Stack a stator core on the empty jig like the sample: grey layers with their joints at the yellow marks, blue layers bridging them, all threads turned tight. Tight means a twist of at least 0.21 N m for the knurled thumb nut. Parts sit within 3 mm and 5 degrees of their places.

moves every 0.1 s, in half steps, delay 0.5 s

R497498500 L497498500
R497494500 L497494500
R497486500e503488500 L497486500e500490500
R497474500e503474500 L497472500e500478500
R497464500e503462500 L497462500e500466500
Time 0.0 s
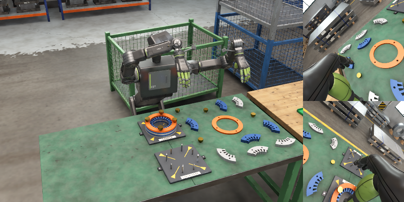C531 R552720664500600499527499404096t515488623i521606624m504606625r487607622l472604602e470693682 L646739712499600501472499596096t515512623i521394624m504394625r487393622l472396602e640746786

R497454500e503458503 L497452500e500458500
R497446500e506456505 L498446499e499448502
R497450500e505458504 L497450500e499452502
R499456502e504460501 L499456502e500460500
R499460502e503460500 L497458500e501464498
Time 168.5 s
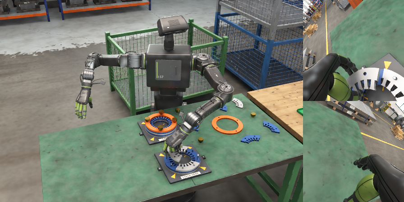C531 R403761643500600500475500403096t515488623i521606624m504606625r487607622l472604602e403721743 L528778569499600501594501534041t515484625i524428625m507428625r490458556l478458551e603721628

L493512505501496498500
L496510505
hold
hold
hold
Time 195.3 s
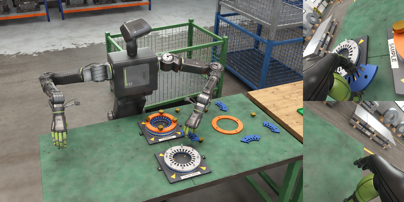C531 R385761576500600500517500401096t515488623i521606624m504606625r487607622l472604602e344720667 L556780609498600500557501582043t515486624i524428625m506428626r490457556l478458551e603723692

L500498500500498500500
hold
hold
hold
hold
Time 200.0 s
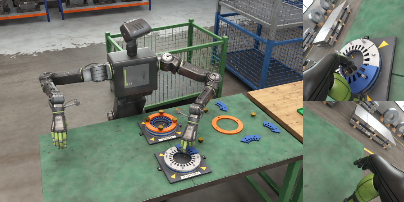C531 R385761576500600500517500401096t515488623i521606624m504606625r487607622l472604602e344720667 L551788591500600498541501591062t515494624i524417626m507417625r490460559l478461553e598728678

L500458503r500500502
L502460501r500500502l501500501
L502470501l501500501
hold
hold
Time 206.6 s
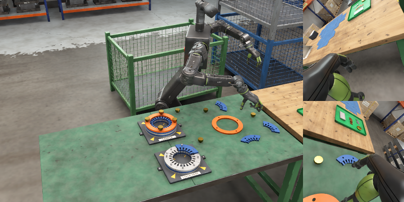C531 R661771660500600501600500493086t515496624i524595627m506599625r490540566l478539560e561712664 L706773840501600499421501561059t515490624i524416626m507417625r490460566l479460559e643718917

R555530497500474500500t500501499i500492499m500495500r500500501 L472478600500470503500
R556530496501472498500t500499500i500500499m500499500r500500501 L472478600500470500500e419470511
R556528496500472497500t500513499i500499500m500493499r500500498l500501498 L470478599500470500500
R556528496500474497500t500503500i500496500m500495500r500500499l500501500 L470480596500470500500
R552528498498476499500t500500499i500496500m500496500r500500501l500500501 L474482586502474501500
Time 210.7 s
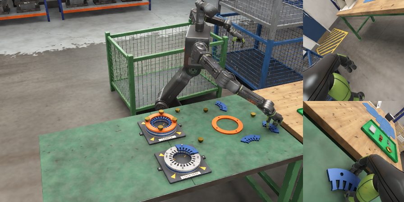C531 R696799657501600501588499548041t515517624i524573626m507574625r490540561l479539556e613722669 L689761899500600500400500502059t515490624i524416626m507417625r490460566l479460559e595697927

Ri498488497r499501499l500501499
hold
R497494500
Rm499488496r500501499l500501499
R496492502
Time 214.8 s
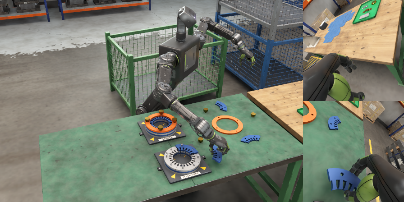C531 R591784576501600500600499501041t515517624i523573625m506573625r490542556l478541551e511713621 L684761803500600500409500540059t515490624i524416626m507417625r490460566l479460559e609697866

R435480481500528500500
R454490486500520500500
R472502492500512500500
R488504495500506500500
hold
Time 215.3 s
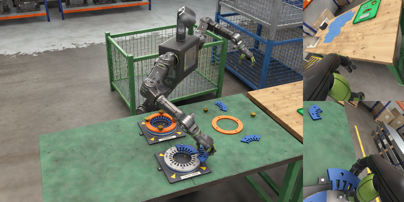C531 R571778568501600500596499471041t515517624i523573625m506573625r490542556l478541551e495710626 L684761803500600500409500540059t515490624i524416626m507417625r490460566l479460559e609698866

hold
hold
hold
hold
R500496503
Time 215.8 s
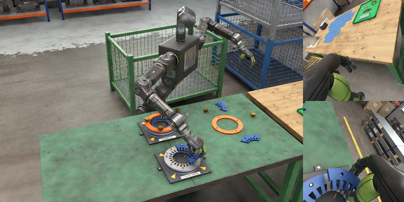C531 R562778565502600500591498458041t515517624i523573625m506573625r490542556l478541551e490710628 L684761803500600500409500540059t515490624i524416626m507417625r490460566l479460559e609698866

R503496503
hold
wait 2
R502504501499500502500
R502512501497500503500
R502508501497500503500
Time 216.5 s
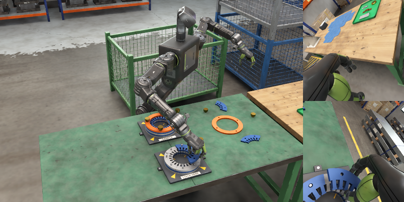C531 R562778565502600500591498458041t515517624i523573625m506573625r490542556l478541551e490710627 L684761803500600500409500540059t515490624i524416626m507417625r490460566l479460559e609698866

hold
R500496503
hold
R499496502
R499498502
R500502500
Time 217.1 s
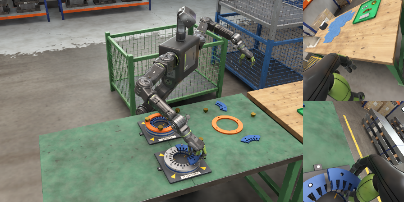C531 R562780565500600498591499458041t515517624i523573625m506573625r490542556l478541551e491710627 L684761803500600500409500540059t515490624i524416626m507417625r490460566l479460559e609698866

R500504500
R500506503
R500506503
R499506502
R499506502
R499506502
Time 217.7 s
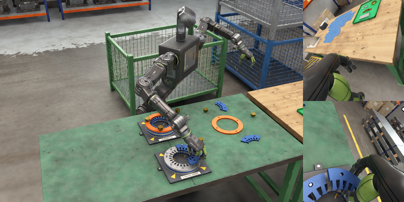C531 R562781565500600498591499458041t515517624i523573625m506573625r490542556l478541551e491710627 L684761803500600500409500540059t515490624i524416626m507417625r490460566l479460559e609698866

R499504502
R500504503
R500506503
R499506502
R499506502
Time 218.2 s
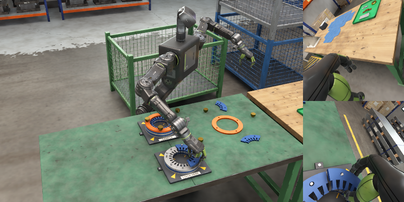C531 R562784565500600498591499458041t515517624i523573625m506573625r490542556l478541551e492711627 L684761803500600500409500540059t515490624i524416626m507417625r490460566l479460559e609698866

R502506501
hold
hold
R499496502
hold
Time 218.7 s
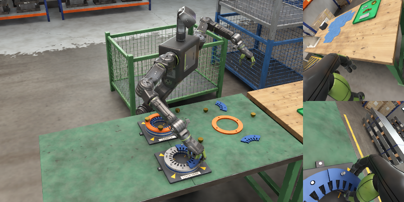C531 R562787565500600498591499458041t515517624i523573625m506573625r490542556l478541551e493711626 L684761803500600500409500540059t515490624i524416626m507417625r490460566l479460559e609698866

R499498502t501519497i500491499m500491498r500501500
Rt500506499i500497499m500497499
R499496502t500499500i500501500m500501500r500499500
Rt500497500i499503500m500503500r500499500
Rt500495500i499505500m500505500
Rt500493500i500509500m500509500r500500503l500500503
Rt500496500m500507500r500499504l500499503
Rt500499500i501504500r500499507l501498506
hold
Rr500500504l500500503
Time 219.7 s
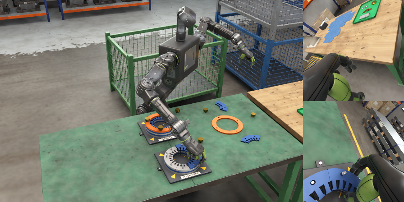C531 R562788565500600498591499458047t515514625i523576626m506576626r490542556l478541551e493711626 L684761803500600500409500540059t515490624i524416626m507417625r490460566l479460559e609698866

R500492503t500501500l500500502
R505474510500498500500r500500502
R510458522500496500500
R522466554500492500500
R533484584500490500500l500500501
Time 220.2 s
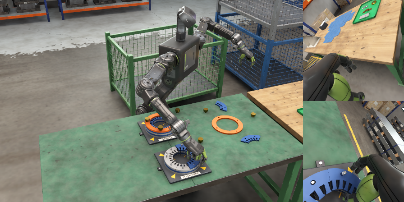C531 R562788565500600498591499458059t515510625i524584626m506584626r490541564l479539558e493711626 L684761803500600500409500540059t515490624i524416626m507417625r490460566l479460559e609698866

R540498598500488500500
R541502599501488498500
R541504596503488500500
R541504596502486501500
R541506596500486500500
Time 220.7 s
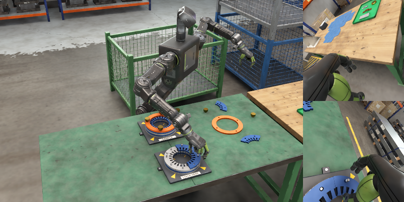C531 R567781576500600498593499463058t515510624i524584626m506584626r490541566l478539559e488710629 L684761803500600500409500540059t515490624i524416626m507417625r490460566l479460559e609698866

R541506596501488498500
R542504598503488500500
R540504598502488501500e527498487 Le498500499
R540504598500488500500e536498483
R542502595501486498500e543500481
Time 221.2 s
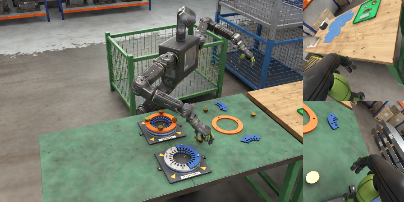C531 R578783603500600498597500475058t515510624i524584626m506584626r490541566l478539560e486710630 L684761804500600500409500540059t515490624i524416626m507417625r490460566l479460559e609698866

R538506597503486500500
R539506595503488500500
R541506596500488500500
R541504596500488500500
R539504595501488498500e583516487
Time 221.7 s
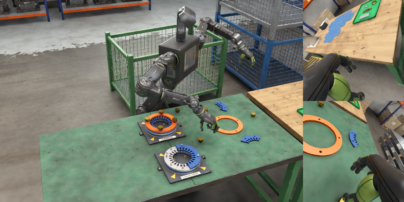C531 R590784630500600499599499487058t515510624i524584626m506584626r490541566l478539560e495710626 L684761804500600500409500540059t515490624i524416626m507417625r490460566l479460559e609698866

R539504595501488498500e590516491
R538504597500486500500
R539504595500486500500
R539504595501488498500
R539504595501488498500e602526520
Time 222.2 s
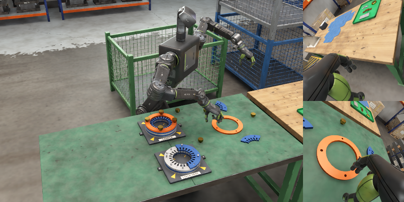C531 R602786657501600499600499499058t515510624i524584626m506584626r490541566l478539560e514714621 L684761804500600500409500540059t515490624i524416626m507417625r490460566l479460559e609698866

R538506594502486501500e603524528
R538504594500486500500e599526535
R538504594501488498500e597524544
R538504594501488498500e593520551
R536504592501488498500e586520556
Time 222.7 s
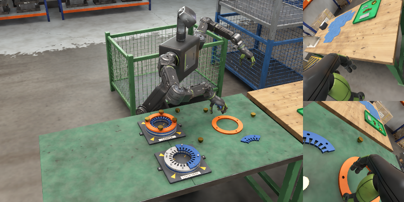C531 R613787684501600500599499511058t515510624i524584626m506584626r490541566l478539560e541721623 L684761804500600500409500540059t515490624i524416626m507417625r490460566l479460559e609698866

R534504585501488498500e575518557
R523510562500492500500
R514512536501496498500
R505508515501498498500
hold
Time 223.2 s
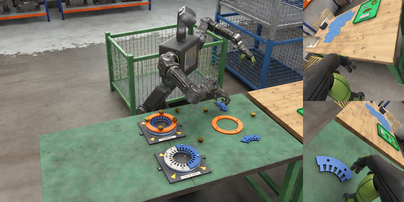C531 R625789711501600500597499523058t515510624i524584626m506584626r490541566l478539560e568727636 L685761804500600500409500540059t515490624i524416626m507417625r490460566l479460559e609698866

hold
hold
hold
hold
R497500497
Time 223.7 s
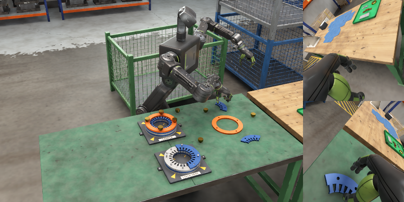C531 R629792721501600501596499528058t515510624i524584626m506584626r490541566l478539560e575730643 L684761804500600500409500540059t515490624i524416626m507417625r490460566l479460559e609698866

R495500496
hold
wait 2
R497516497498496499500
R498532496500494497500
R498536496
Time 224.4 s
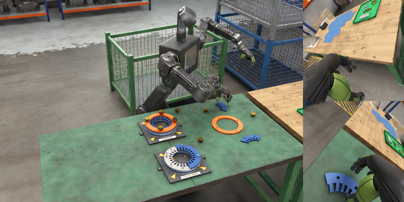C531 R628792720501600501596499528058t515510624i524584626m506584626r490541566l478539560e575730642 L684761804500600500409500540059t515490624i524416626m507417625r490460566l479460559e609698866

R498528499
R497518500
R497510500
hold
Rt501506500i500494500m500494500
Rt501512500i500488500m500488500
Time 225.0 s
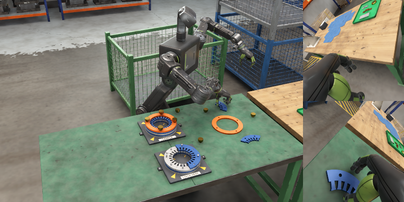C531 R628798720502600501595498530058t515510624i524584626m506584626r490541566l478539560e573735643 L684761804500600500409500540059t515490624i524416626m507417625r490460566l479460559e609698866

Ri500488500m500488500
Rt501512500i500487500m500488500
Rt501507500i500501500m500502500
Rt501509499i499497499m500497499r500500499l501500499
R496508499500500500500t502518497i498493498m500494497r500500497l501500497
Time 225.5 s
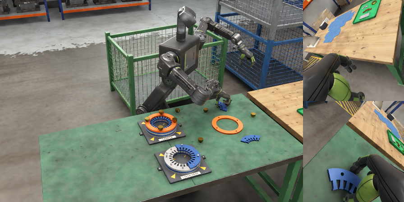C531 R629800720502600501595498530055t514510624i524580626m506581626r490541566l478539560e573735643 L684761804500600500409500540059t515490624i524416626m507417625r490460566l479460559e609698866

Rt503524495i498488497m500488496
R498504499r500500497l501500497
R498492499t503525495i499487497m500488497r500500497e503494500
R498478496r500500497l500500498e504482495
R493454483500506497500t502525495r500500497l500500498
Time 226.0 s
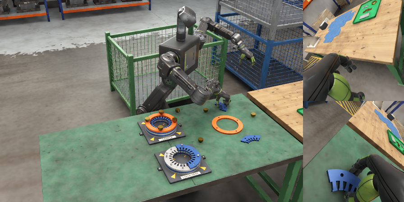C531 R628800720501600500595499530043t514514624i524572626m506573625r490541565l479539559e573735643 L684761804500600500409500540059t515490624i524416626m507417625r490460566l479460559e609698866

R487442463500514497500
R478454433500522500500m499488496r500501497l500501498
R471474409500530500500e440480453
R467486400500536500500e430486453
R469490399502536501500r499501498l500501498e428484458
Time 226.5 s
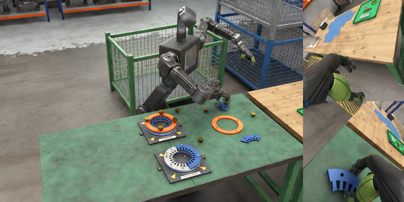C531 R628795718502600500596498529041t515515624i524571625m507572626r490540560l479539555e573732641 L685761804500600500409500540059t515490624i524416626m507417625r490460566l479460559e609698866

R470490400500534503500
R469488402499534502500
R467488400500536500500
R467488397500536500500e423480479
R467488400499534502500e428478482
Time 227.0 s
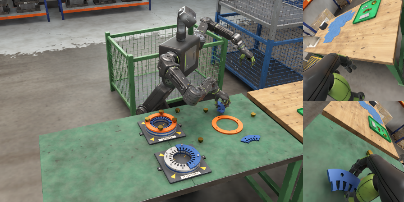C531 R621789695502600501600498500041t515515624i524571625m506572626r490541557l479541552e556727629 L684761804500600500409500540059t515490624i524416626m507417625r490460566l479460559e609698866

R466490402499534502500e433480489
R463490402500536500500e431480494
R460488402500536500500e432478496
R459488404499536502500
R456488404499536502500
